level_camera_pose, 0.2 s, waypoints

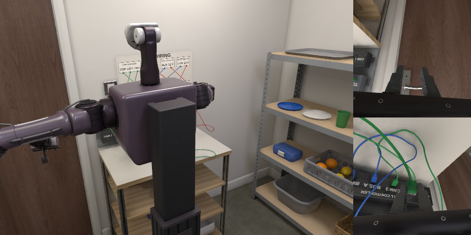R -264 609 1400, -45 85 27, -52 0 -85, 17. L -633 582 1097, -22 65 73, -96 1 -29, 31. Base. Camera 792, -1 36 93, 100 2 0
R434652600455585527448500415017 L342645524478565573404501471031 B500500500

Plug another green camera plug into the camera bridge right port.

R428648607465585540425500434000 L342646524
